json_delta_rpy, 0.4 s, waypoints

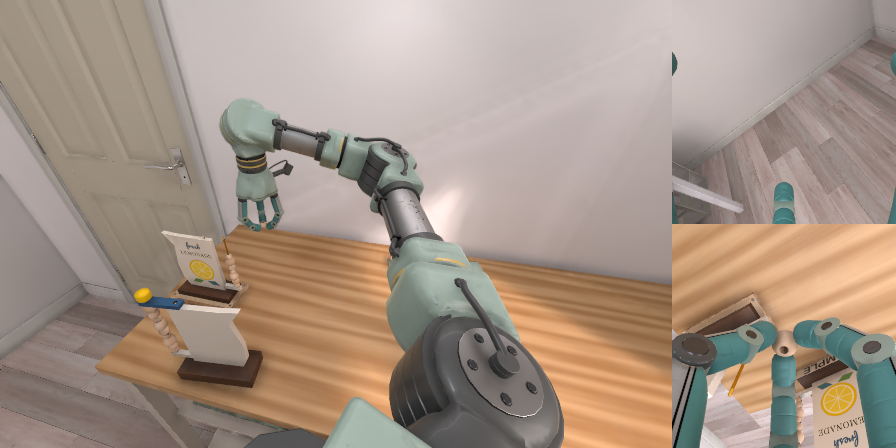R 518 -413 1031, 9 -7 -99, -78 62 -11, 15, tips 0 -15 147, 14 8 146, -14 8 146. L 379 487 1234, 97 4 -25, 6 -100 4, 142, tips 0 82 147, 71 -41 147, -71 -41 147. Base. Head -56 33. Camera 74 -74 1372, 47 -70 -54, -83 -56 0

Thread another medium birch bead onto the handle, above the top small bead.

{"right": {"position": {"x": 65.8, "y": 67.5, "z": 13.1}, "rotation": {"roll": -0.2, "pitch": -0.2, "yaw": 11.1}, "grip": 0.00, "thumb": {"thumb_x": 0.0, "thumb_y": 2.1, "thumb_z": -1.0}, "index": {"index_x": -3.3, "index_y": -1.9, "index_z": -1.4}, "middle": {"middle_x": 3.4, "middle_y": -2.4, "middle_z": -1.8}}, "left": {"position": {"x": 0.2, "y": 0.8, "z": -0.5}}, "base": {"forward": 0.0, "left": -0.1, "turn_left": 0.0}}
